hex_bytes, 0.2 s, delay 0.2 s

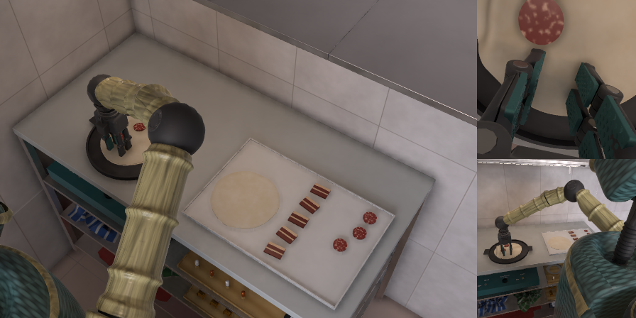R -383 1304 1095, 0 100 0, 84 0 -53, 35. Camera 1340, -1 78 62, 100 1 0

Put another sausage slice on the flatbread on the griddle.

8078A671E800800800B0C
